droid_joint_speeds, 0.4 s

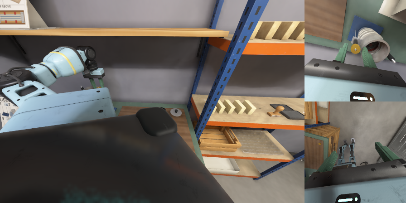R joints 147 43 -101 90 121 -109 49, 431 -259 483, 0 -1 -100, 0 -100 1, 110. L joints 99 131 -79 85 93 -97 -163, 25 759 259, 0 0 -100, -88 47 0, 42. Torso joints 492. Base. Head 64 38. Camera 85 78 598, 34 71 -62, 90 -44 0

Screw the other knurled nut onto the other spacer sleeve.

[0.01, 0.00, 0.00, 0.00, 0.00, -0.01, 0.00, 0.00, -0.02, 0.01, 0.00, 0.00, 0.02, 0.02, 1.64, 0.62, -0.002, 0.000, 0.000, 0.000, 0.00, 0.00]
